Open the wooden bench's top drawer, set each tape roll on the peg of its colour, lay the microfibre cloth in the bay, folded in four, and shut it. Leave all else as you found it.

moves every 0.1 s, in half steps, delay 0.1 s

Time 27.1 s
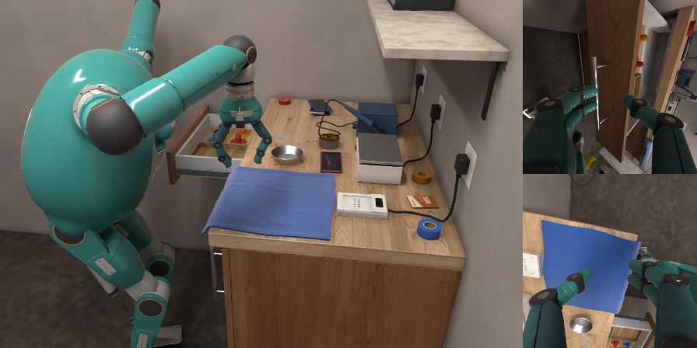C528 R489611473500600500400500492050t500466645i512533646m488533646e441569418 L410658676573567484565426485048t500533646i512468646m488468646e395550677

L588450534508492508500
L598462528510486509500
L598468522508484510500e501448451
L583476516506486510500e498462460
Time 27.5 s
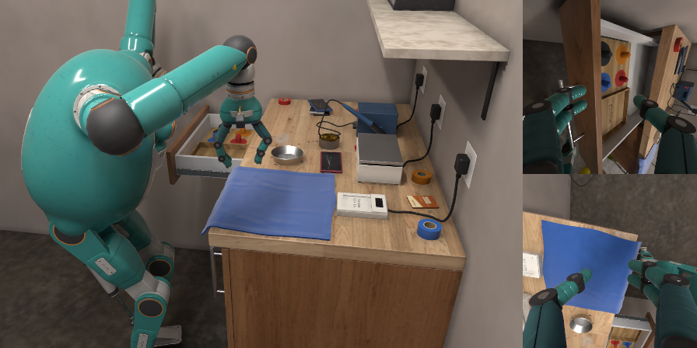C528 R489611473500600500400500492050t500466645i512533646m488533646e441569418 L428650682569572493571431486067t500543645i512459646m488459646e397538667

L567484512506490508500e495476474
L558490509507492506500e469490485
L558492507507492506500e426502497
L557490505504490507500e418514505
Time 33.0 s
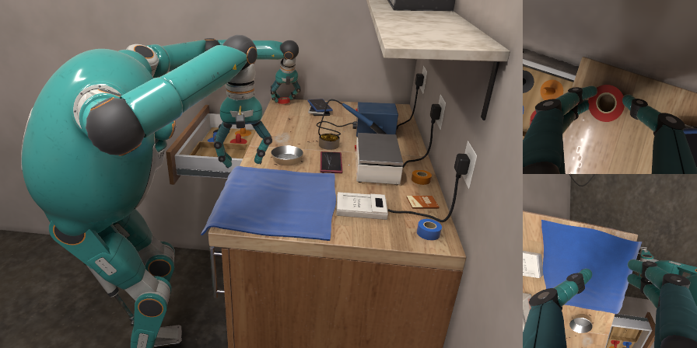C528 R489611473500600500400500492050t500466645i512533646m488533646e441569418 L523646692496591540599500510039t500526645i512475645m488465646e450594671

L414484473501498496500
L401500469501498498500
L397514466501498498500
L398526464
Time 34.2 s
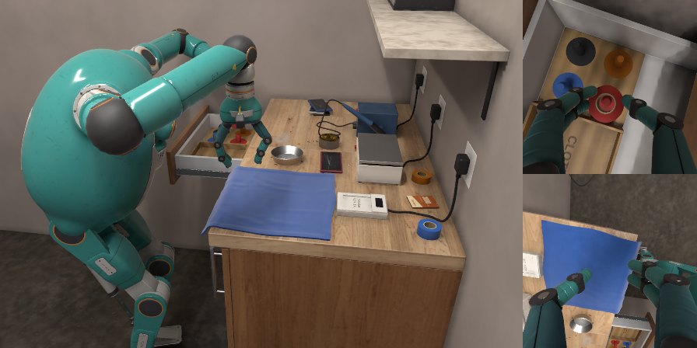C528 R489611473500600500400500492050t500466645i512533646m488533646e441569418 L475665667497591541599499511038t500525645i512475646m488465647e420589686

L497518495499500502500t500490498i500508498m500513498
hold
hold
Lt500491497i500506498m500510498
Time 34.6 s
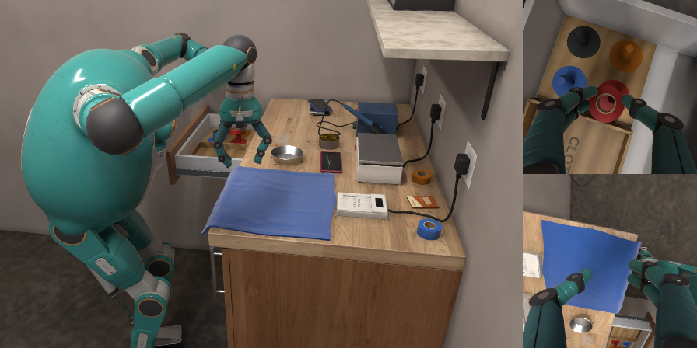C528 R489611473500600500400500492050t500466645i512533646m488533646e441569418 L473670665496591541599500511039t500526645i512475646m488465647e421592686

Lt500493498i500504499m500508498
L507502504
L514506510
L514518510t500492498i500505499m500509499
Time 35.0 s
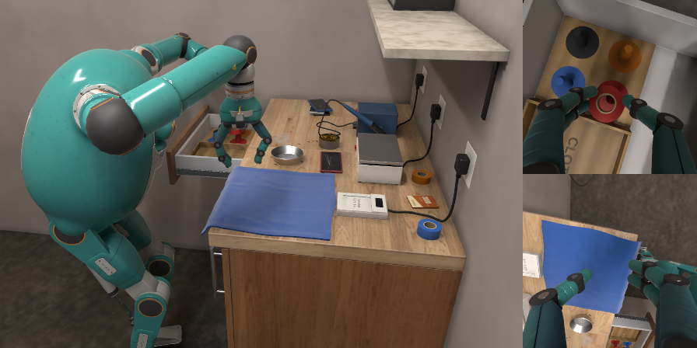C528 R489611473500600500400500492050t500466645i512533646m488533646e441569418 L474670666496591541599500511039t500526645i512475646m488465646e421593686

L511530507t500491497i500506498m500510498
L505538503t500489497i500507498m500511498e511514497
L502540501m500512498e509516496
L502532501t500488497i500509498m500513498
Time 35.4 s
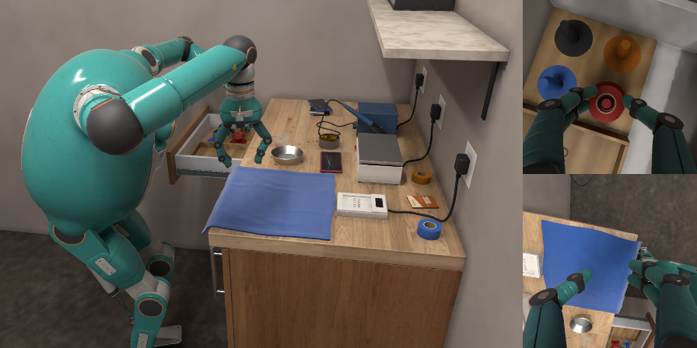C528 R489611473500600500400500492050t500466645i512533646m488533646e441569418 L476677667495591541599500511039t500526645i512475646m488465646e423596686

L500522500t500491498i500507499m500510499
L501514498t500497500i500502500m500503500
Lt500501500i500499500m500499500
Lt500502500i500497500m500498500
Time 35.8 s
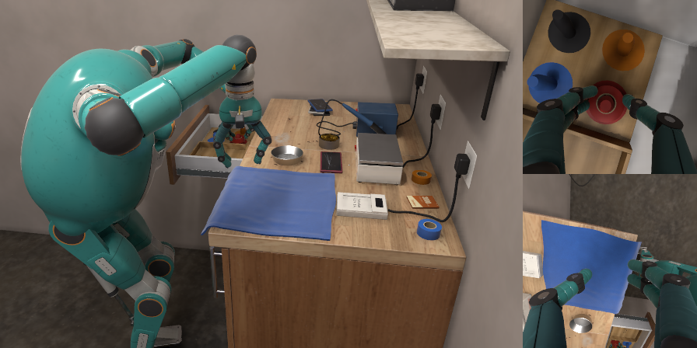C528 R489611473500600500400500492050t500466645i512533646m488533646e441569418 L476680667495591541599500511040t500526646i512475646m488465647e424598685

Lt500503500i500496501m500497500
Lt500504500i500495501m500496500
Lt500509500i500488502m500493500
Li500486502m500495500
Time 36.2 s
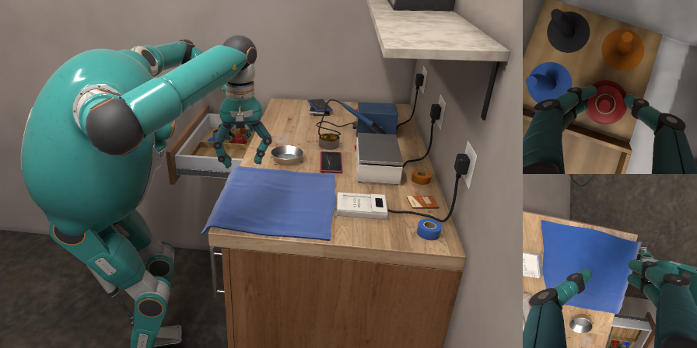C528 R489611473500600500400500492050t500466645i512533646m488533646e441569418 L476680667495591541599500511046t500530646i512473645m488461647e424599685

L498506499t500506500i500485502m500499500
Lt500503500i500490501m500504500
Li500500499m500505500
Li500504499m500506500
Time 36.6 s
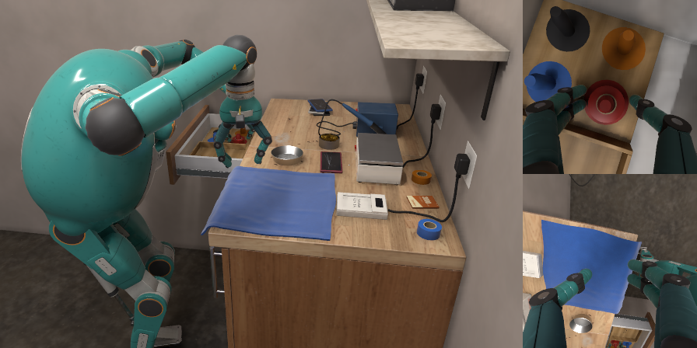C528 R489611473500600500400500492050t500466645i512533646m488533646e441569418 L476681667495591541599501511061t500537646i512459647m488458646e424599685

Lm500506500
hold
Lm500505500
L500500500
L502488501
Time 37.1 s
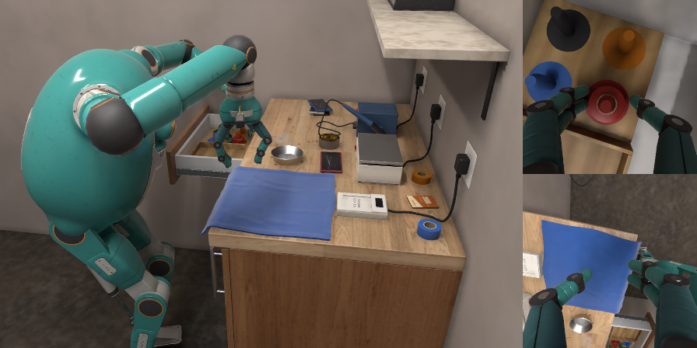C528 R489611473500600500400500492050t500466645i512533646m488533646e441569418 L476681667495591541599501511058t500537646i512463646m488462646e424599685

L502476501m500503500
L501466498497492495500m500501500
L502464494494480492500m500499500
L504464485492472492500m500499500
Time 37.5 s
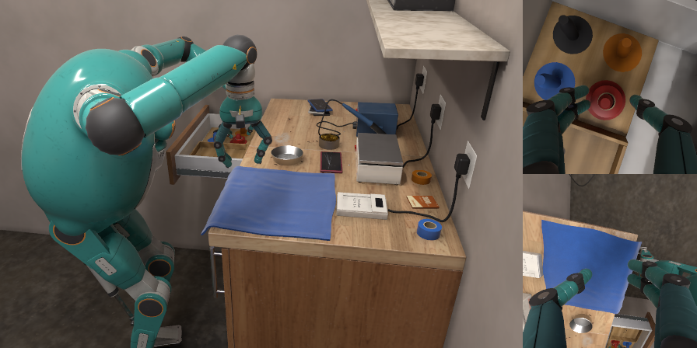C528 R489611473500600500400500492050t500466645i512533646m488533646e441569418 L476674667496592538598497518057t500537646i512463646m488465646e422595686

L507464473490468491500t500504500i500497500m500495500
L510464463490466489500t500506500i500495500m500494500
L513464458490466489500
L514462454490466489500
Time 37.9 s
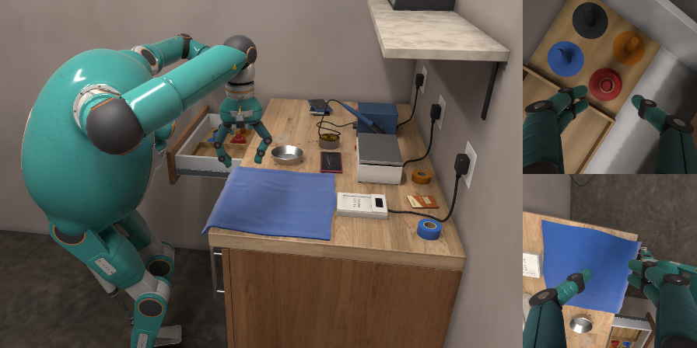C528 R489611473500600500400500492050t500466645i512533646m488533646e441569418 L478668660495595531592492538064t500541646i512460646m488460646e423593686

L515460450489466489500
L515460450489466489500
L515458450490466489500
L515456450490468489500
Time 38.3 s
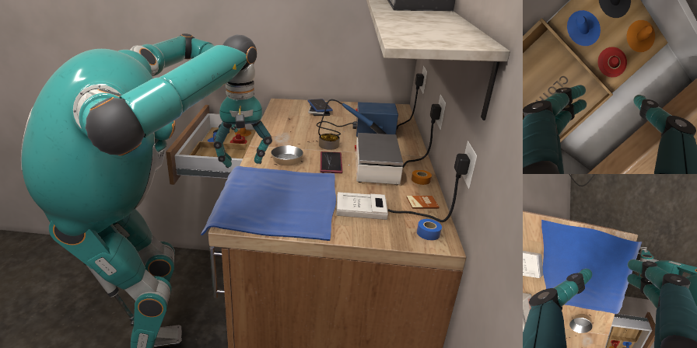C528 R489611473500600500400500492050t500466645i512533646m488533646e441569418 L481659650497597523578489561068t500543646i512458646m488459646e426593685

L517454451490468489500
L518452449490466489500
L520452449490466489500
L519450451490466489500
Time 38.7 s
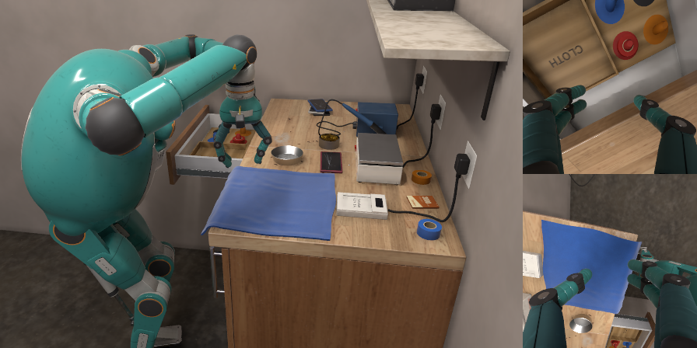C528 R489611473500600500400500492050t500466645i512533646m488533646e441569418 L485649639500599516560487579068t500543646i512458646m488458646e431593683

L520448449490466489500
L520448447490466489500
L519448443489466489500e536490481
L522446440489466487500e539476477
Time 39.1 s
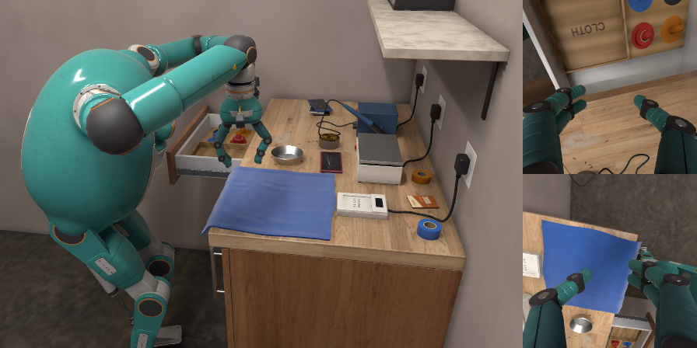C528 R489611473500600500400500492050t500466645i512533646m488533646e441569418 L490638627506599509537489592068t500543646i512458646m488458646e438593679

L521444437491466487500e542470474
L521446437490466489500e543472470
L521446437489468489500e539464469
L519452445490470489500e535468470
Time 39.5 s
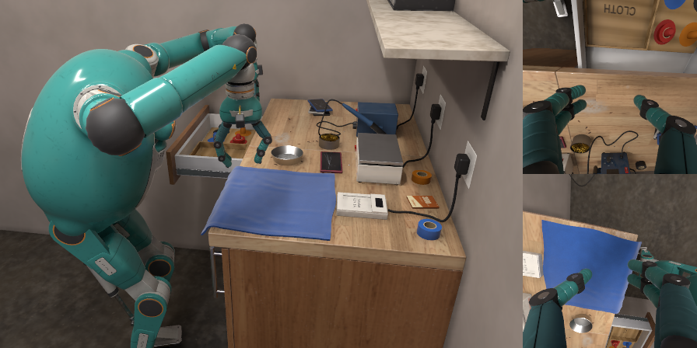C528 R489611473500600500400500492050t500466645i512533646m488533646e441569418 L495624612515599504508495600068t500543646i512458646m488458646e450585672

L517458453492472490500e530478475
L513470468494480492500e519484482
L507482483495488495500e506484493
L502492492497494497500
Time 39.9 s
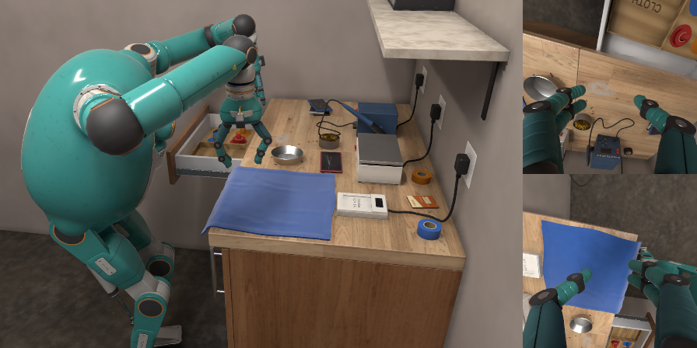C528 R489611473500600500400500492050t500466645i512533646m488533646e441569418 L498618605520598502493499600068t500543646i512458646m488458646e454582668

L501498498498498499500
hold
hold
B501500499
B504500492
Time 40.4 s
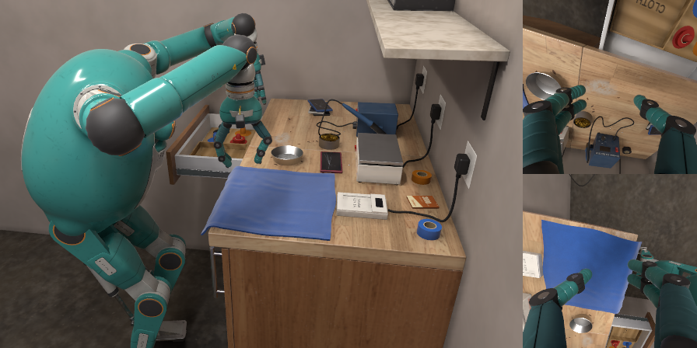C528 R489611473500600500400500492050t500466645i512533646m488533646e441569418 L498617604521598502491500600068t500543646i512458646m488458646e454581668

B511500479
B520500464
B527500451
B533499440
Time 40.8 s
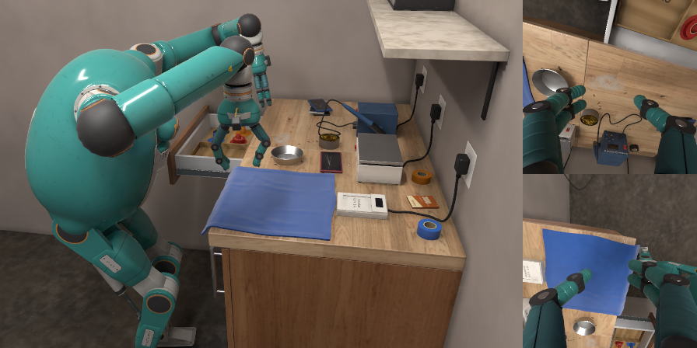C528 R488611467500600500400500498050t500466645i512533646m488533646e438569416 L505617598521598500497500600068t500543646i512458646m488458646e465581664

B537499433
B539498428
B540498426
B539498429
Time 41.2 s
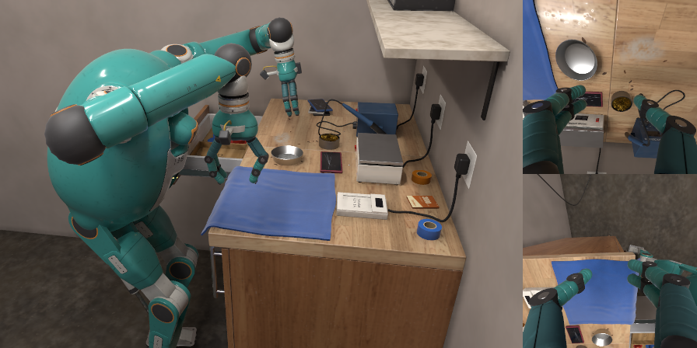C528 R487611450500600500401500517050t500466645i512533646m488533646e427569409 L529617575520598496517500599068t500543646i512458646m488458646e502581647

B535499435
B530499444
B524500455
B516500469
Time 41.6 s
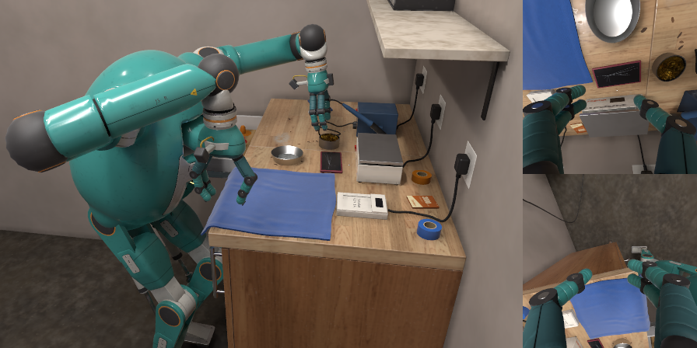C528 R482611432500600500407500536050t500466645i512533646m488533646e414569404 L547617546519598493536500593068t500543646i512458646m488458646e535581623

L498498501 B508500484
hold
hold
hold
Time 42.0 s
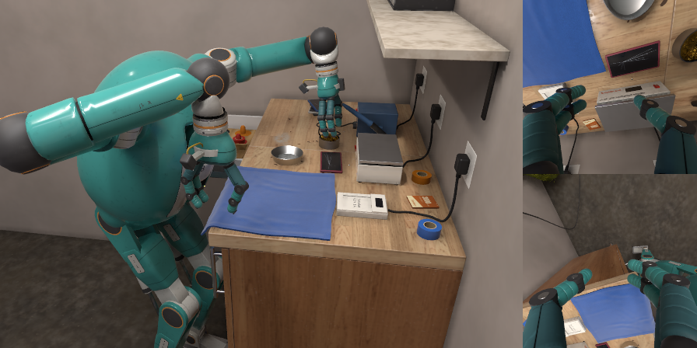C528 R479611427500600500409500542050t500466645i512533646m488533646e410569403 L551617537519598491541500591068t500543646i512458646m488458646e543581614

hold
hold
hold
hold
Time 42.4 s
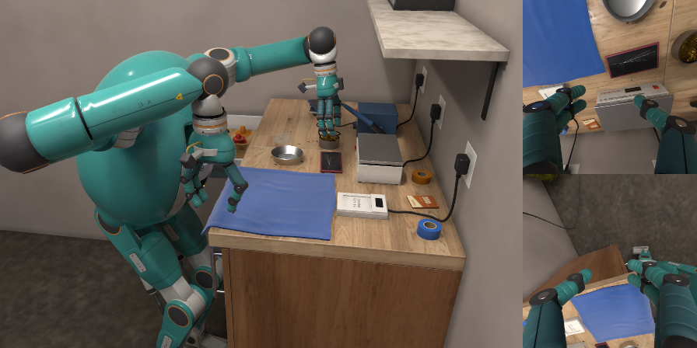C528 R479611427500600500409500542050t500466645i512533646m488533646e410569403 L551617538519598491541500591068t500543646i512458646m488458646e543581614

L511504499499500498500
L526512495
L547522486495500495500
L564530476494500492500
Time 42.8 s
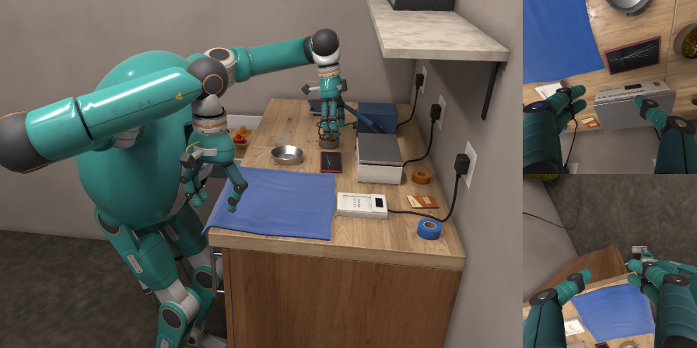C528 R479611427500600500409500542050t500466645i512533646m488533646e410569403 L555619537520598490541500591068t500543646i512458646m488458646e543582614

L578528473496500493500
L587522476498500493500
L594516480498502493500
L598510483
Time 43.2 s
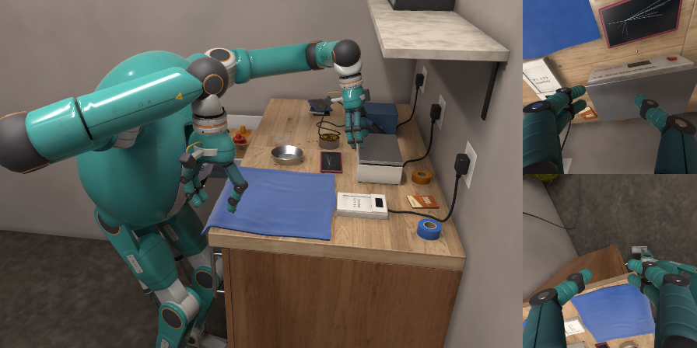C528 R479611427500600500409500542050t500466645i512533646m488533646e410569403 L572624531525596488542501591068t500543646i512458646m488458646e545586611

L597504485
L597502487501500498500
L599502487
L597502487502498501500
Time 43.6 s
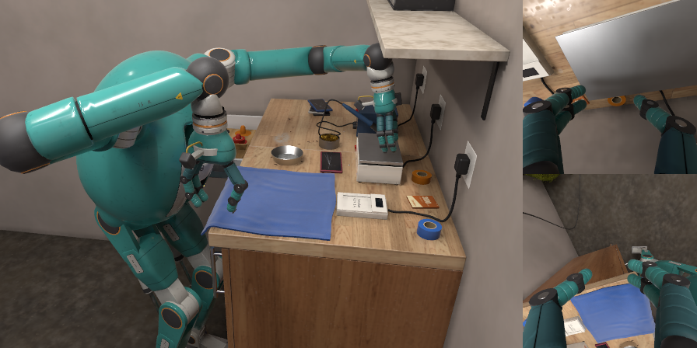C528 R479611427500600500409500542050t500466645i512533646m488533646e410569403 L593625529525596488542501591068t500543646i512458646m488458646e547587603

L589514487505498505500
L574526487504498507500
L544530489502500507500
L517526492501500502500
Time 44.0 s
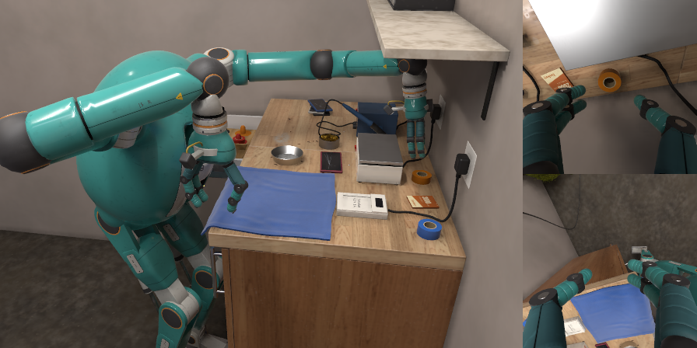C528 R479611427500600500409500542050t500466645i512533646m488533646e410569403 L611630526519598491541501591068t500543646i512458646m488458646e548587584

L503514495502500501500
hold
L500500500
hold
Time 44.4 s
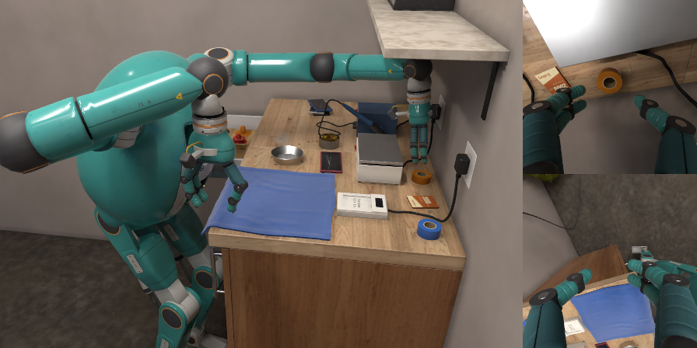C528 R479611427500600500409500542050t500466645i512533646m488533646e410569403 L611632525519598492541500591068t500543646i512458646m488458646e548588582

Lt500499500i500501500m500501500
L499508502
L498518501
L502536501
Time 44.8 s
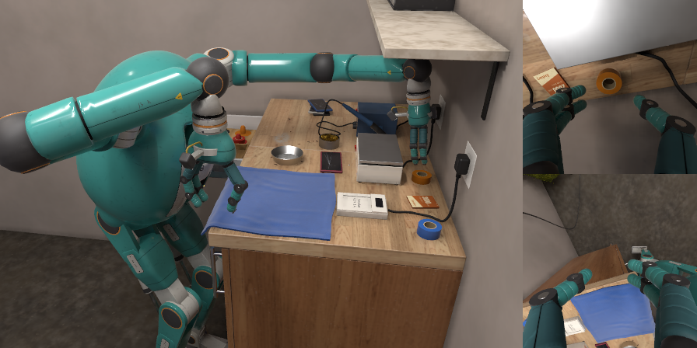C528 R479611427500600500409500542050t500466645i512533646m488533646e410569403 L611634526519598492541500591066t500542646i512459646m488459646e548589583

L507550498
L509556496500498500500
L508548494
L507536498
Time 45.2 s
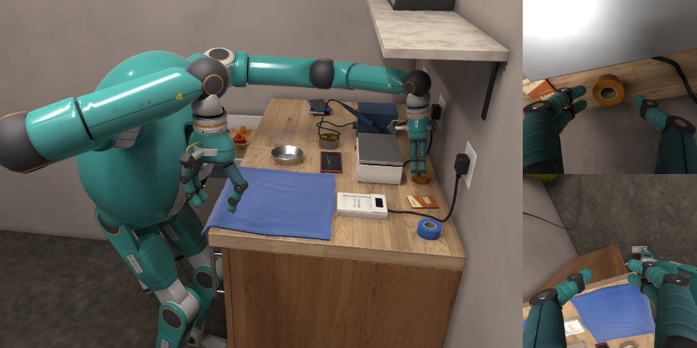C528 R479611427500600500409500542050t500466645i512533646m488533646e410569403 L613644525519598492541500591066t500542646i512459646m488459646e548593582

L505522497
L502512499
L500504500
hold
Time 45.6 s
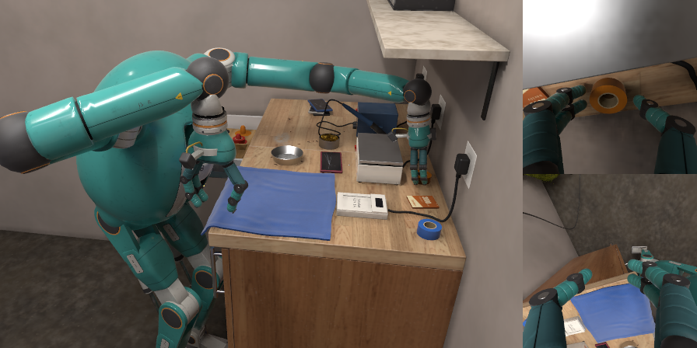C528 R479611427500600500409500542050t500466645i512533646m488533646e410569403 L613648525519598492541500591066t500542646i512459646m488459646e548596580

Lt500496500i500504500m500504500
Lt500495500i500505500m500505500
Lt500495500i500505500m500505500
Lt500495500i500505500m500505500
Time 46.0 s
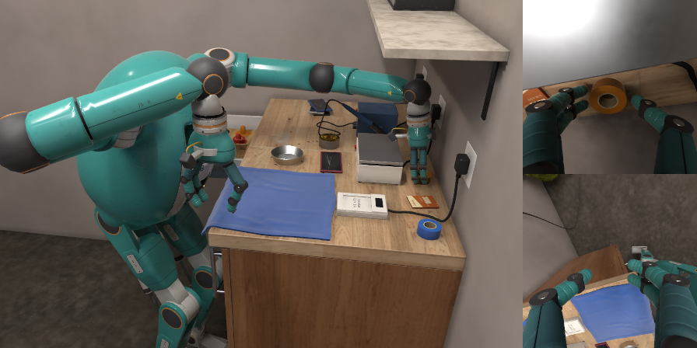C528 R479611427500600500409500542050t500466645i512533646m488533646e410569403 L613648525519598492541500591060t500539646i512462646m488462646e548596581

Lt500495500i500505500m500505500
Lt500495500i500505500m500505500
Lt500495500i500505500m500505500
Lt500495500i500505500m500505500
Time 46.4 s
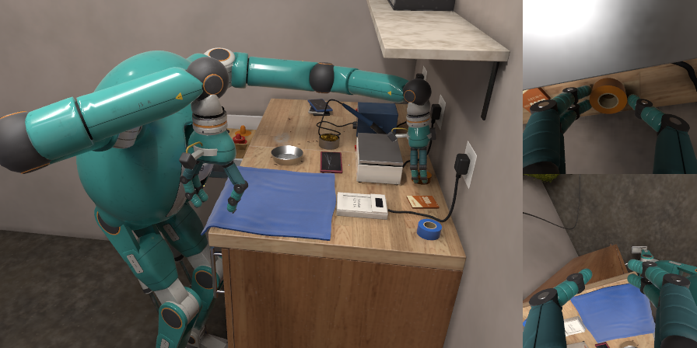C528 R479611427500600500409500542050t500466645i512533646m488533646e410569403 L613648525519598492541500591049t500533646i512467646m488467647e548596581

Lt500495500i500505500m500505500
Lt500497499i500501500m500501500
Lt500492498i500505499m500505499
Lt500487496i500508498m500509498
Lt500486497i500510498m500511498
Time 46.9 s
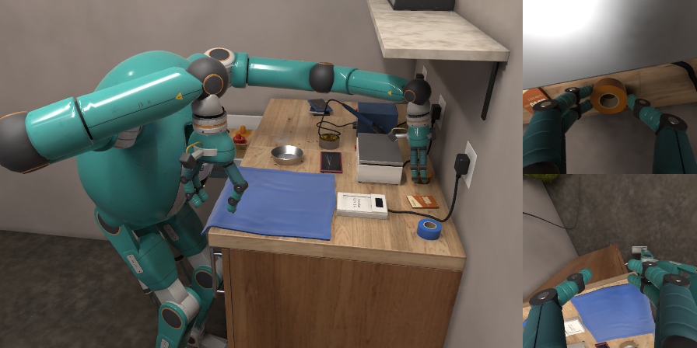C528 R479611427500600500409500542050t500466645i512533646m488533646e410569403 L613648525519598492541500591045t500531645i512469647m488469647e548596581

Lt500486497i500511498
Lm500511498
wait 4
Le499514498
L500498500
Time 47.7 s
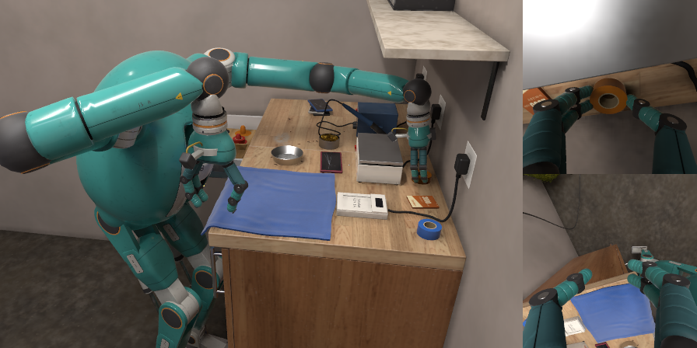C528 R479611427500600500409500542050t500466645i512533646m488533646e410569403 L613648525519598492541500591043t500530645i512470646m488470647e548596581

L498490501
L495472503
L491450504e501486513
L489434510496502501500
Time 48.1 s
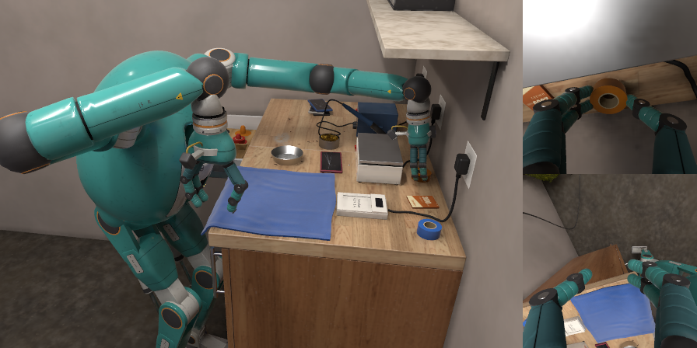C528 R479611427500600500409500542050t500466645i512533646m488533646e410569403 L613644525519598492541500591043t500530645i512470646m488470647e548595582

L492436523483506502500
L497444543473508501500
L502456571467510501500
L505458590465510501500
